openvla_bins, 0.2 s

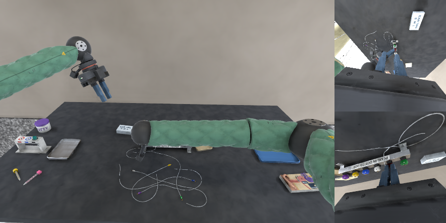R -64 132 812, 8 28 96, -99 -7 11, 4. L -258 -60 741, 38 87 32, 40 -47 78, 22. Camera 589, 0 -86 -51

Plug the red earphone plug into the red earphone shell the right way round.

128 127 127 128 128 128 0 128 128 128 128 128 128 51
